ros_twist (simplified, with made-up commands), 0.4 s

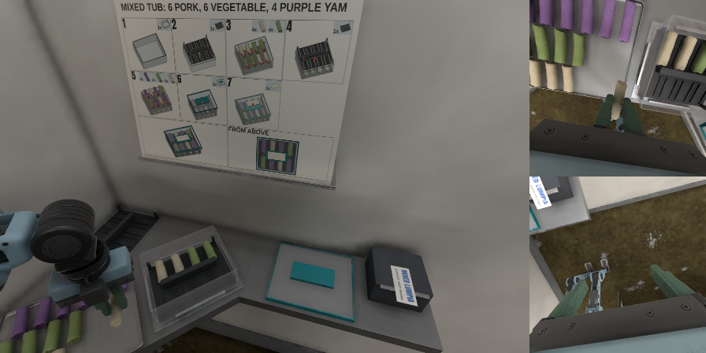R 329 -362 1023, 0 0 -100, 0 -100 0, 110. L 339 366 908, -1 0 -100, 67 -74 -1, 18. Base. Head 14 35. Camera 170 21 1387, 80 20 -57, 24 -97 0

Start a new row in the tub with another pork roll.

right_twist: {linear: {x: 0.000, y: 0.000, z: 0.000}, angular: {x: 0.00, y: 0.00, z: 0.00}}
right_gripper: {position: 0.110}
left_twist: {linear: {x: 0.177, y: -0.158, z: 0.000}, angular: {x: 0.01, y: 0.00, z: 0.03}}
left_gripper: {position: 0.017}
cmd_vel: {linear: {x: 0.000, y: 0.000}, angular: {z: 0.000}}
head: {pan: 0.00, tilt: 0.00}
